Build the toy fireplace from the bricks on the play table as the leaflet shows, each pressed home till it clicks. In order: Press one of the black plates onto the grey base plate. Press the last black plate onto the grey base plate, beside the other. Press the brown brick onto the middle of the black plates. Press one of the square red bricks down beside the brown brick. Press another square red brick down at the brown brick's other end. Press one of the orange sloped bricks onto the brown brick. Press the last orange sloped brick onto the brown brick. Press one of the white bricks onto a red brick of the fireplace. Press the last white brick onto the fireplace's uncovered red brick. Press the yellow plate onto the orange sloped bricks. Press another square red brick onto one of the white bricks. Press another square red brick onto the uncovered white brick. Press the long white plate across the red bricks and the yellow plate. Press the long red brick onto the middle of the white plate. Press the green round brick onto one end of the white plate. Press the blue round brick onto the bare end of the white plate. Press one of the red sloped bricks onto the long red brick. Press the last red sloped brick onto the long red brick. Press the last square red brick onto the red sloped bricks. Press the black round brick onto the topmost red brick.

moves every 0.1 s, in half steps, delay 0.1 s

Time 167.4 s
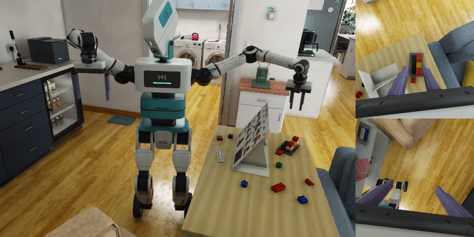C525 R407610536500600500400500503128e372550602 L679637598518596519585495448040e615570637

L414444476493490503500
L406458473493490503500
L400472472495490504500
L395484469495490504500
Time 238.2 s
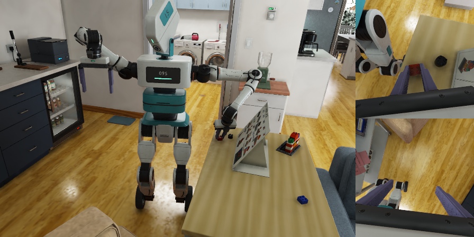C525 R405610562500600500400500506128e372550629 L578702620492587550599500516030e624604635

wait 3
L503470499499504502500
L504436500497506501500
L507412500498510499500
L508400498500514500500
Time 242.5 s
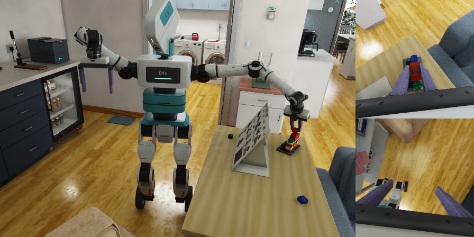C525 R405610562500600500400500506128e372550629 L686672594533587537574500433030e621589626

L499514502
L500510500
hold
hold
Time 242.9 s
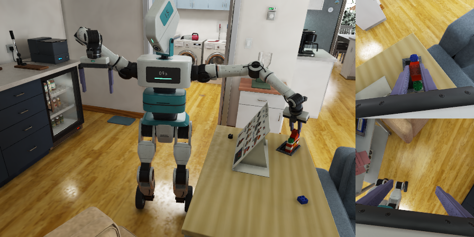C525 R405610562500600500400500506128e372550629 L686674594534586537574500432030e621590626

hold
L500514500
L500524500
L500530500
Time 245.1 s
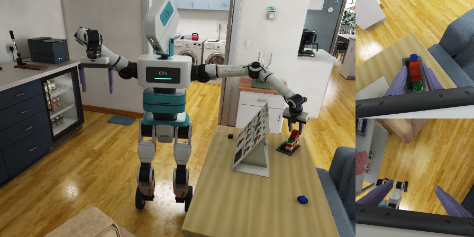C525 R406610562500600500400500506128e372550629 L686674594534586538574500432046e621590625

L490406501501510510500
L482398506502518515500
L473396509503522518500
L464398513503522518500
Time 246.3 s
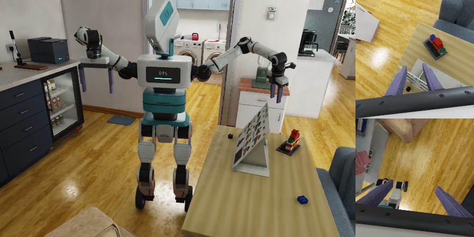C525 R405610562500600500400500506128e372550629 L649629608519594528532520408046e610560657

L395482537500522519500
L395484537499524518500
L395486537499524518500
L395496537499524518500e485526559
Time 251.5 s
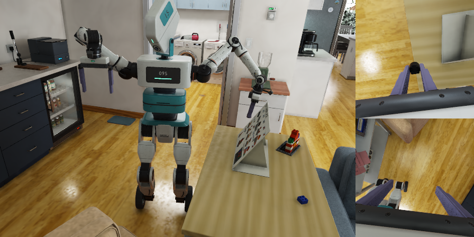C525 R405610562500600500400500506128e372551629 L635679660486599504475501403030e596563687

L597476498499468497500
L594476476500466496500
L586476454501466498500
L576476436501466498500
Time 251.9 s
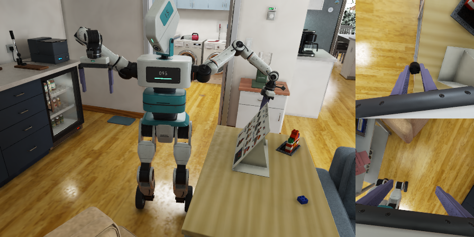C525 R406610562500600500400500506128e372550629 L656674658486599500500500400030e604568683

L567480424499466497500
L559482414498468499500
L551484409498468499500
L544486405498466499500
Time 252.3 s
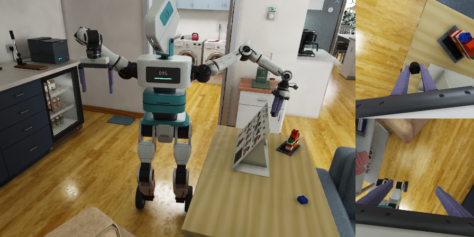C525 R405610562500600500400500506128e372550629 L670669640487599496525500403030e613573670

L539486402500466500500
L535488400499468502500
L532488398497468501500
L530488397497466501500
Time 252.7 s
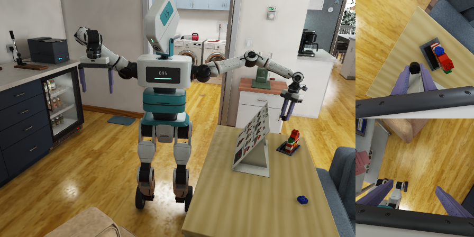C525 R406610562500600500400500506128e372550629 L679666616487599492552500414030e621582651

L523492416497472501500
L513498447498482499500
L509498466498490499500
L508498467498492499500
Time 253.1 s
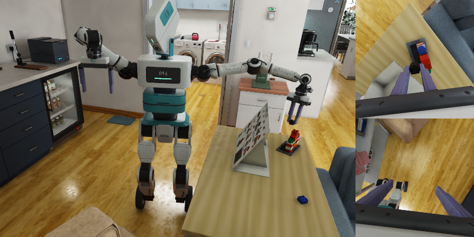C525 R406610562500600500400500506128e372550629 L682665603488599490564500423030e623588643

L508500467500490500500e507540474
L510498469500492500500e505552468
L508504472499490502500e501554463
L508516479500488500500e498550461
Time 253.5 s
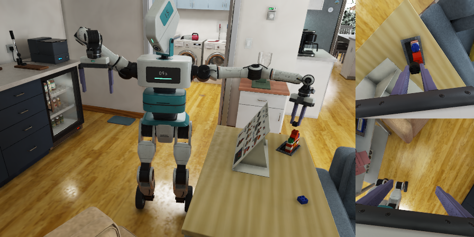C525 R406610562500600500400500506128e372550629 L684664596488599488569500428030e624597637

L505524480500488500500e494542459
L501516487e495522469
Le498506487
L502500501501500498500
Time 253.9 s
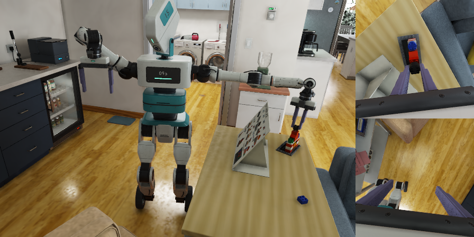C525 R406610562500600500400500506128e372550629 L685668592488598487574500432030e623605629

L502500501
hold
hold
L502506501
L502512501
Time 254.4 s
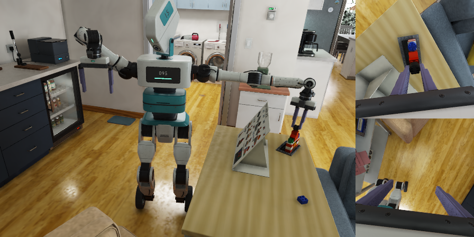C525 R405610562500600500400500506128e372550629 L685668592488599487574500432030e623605629

L502514501
L502512501
hold
hold
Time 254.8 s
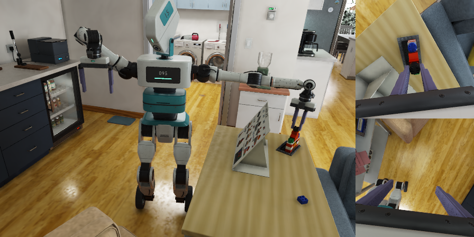C525 R405610562500600500400500506128e372550629 L685670593488599487574500432030e623606628

hold
L500514500
L500524500
L500530500
L500530500
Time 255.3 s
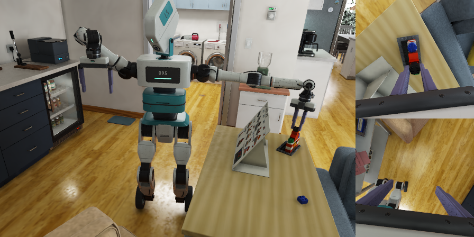C525 R405610562500600500400500506128e372550629 L685671593489598486574499433030e623606628

hold
L500526500
L500514500
L500502500
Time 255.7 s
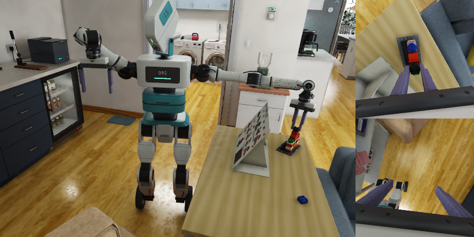C525 R405610562500600500400500506128e372550629 L685671593489598486574499433030e623606628

L500500500
hold
hold
hold
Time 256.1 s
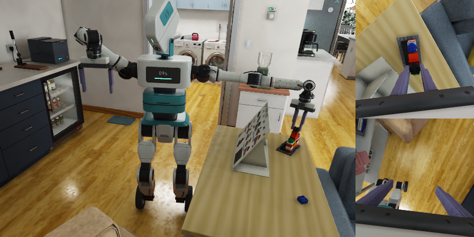C525 R405610562500600500400500506128e372550629 L685671593488598487574500432030e623606629

L499498502502500501516
hold
hold
L500500500
hold
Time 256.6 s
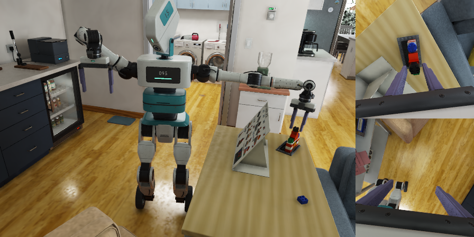C525 R405610562500600500400500506128e372550629 L685671593488599487574500433046e623606628

hold
hold
L500478500
L499460502
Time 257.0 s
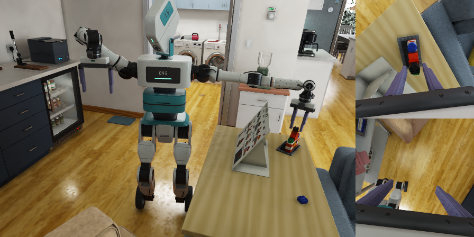C525 R406610562500600500400500506128e372550629 L685671593488599487574500433046e623606628

L499460506e504476533
L492470502500500500500e505464543
L487476502e501454536
L485480502e499454532
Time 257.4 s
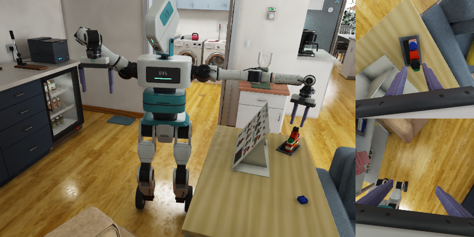C525 R406610562500600500400500506128e372550629 L684663593489599488574500432046e624601633

L486482503e497454524
L486480503e497464520
L486476503
L469472509
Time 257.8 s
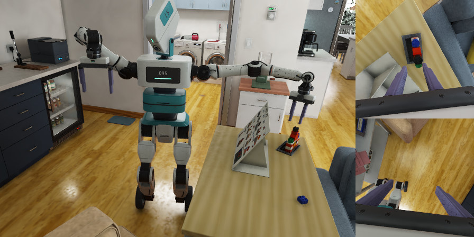C525 R405610562500600500400500506128e372550629 L681659594489599488574500432046e623591639

L446468519
L443470521
L455478517
L476488509
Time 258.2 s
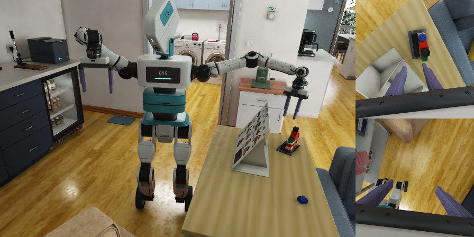C525 R405610562500600500400500506128e372550629 L672653597489599488574500433046e620579651

hold
hold
hold
hold
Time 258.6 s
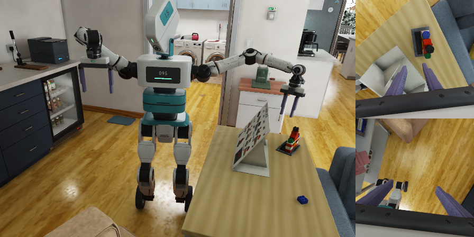C525 R406610562500600500400500506128e372550629 L669651599488599487574500433046e619576654

hold
hold
hold
hold
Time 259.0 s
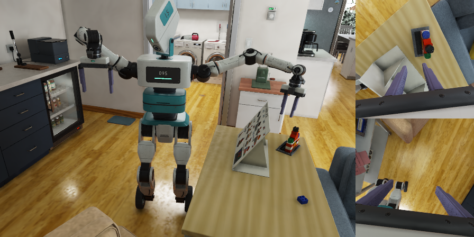C525 R406610562500600500400500506128e372550629 L669651599488599488574500432046e619576654

hold
hold
hold
hold
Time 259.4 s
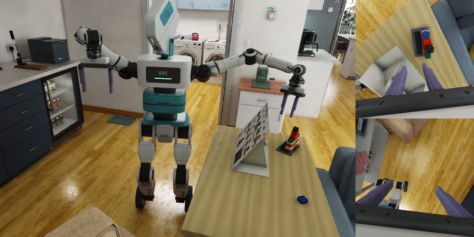C525 R405610562500600500400500506128e372550629 L669651599488599488574500432046e619576654

done
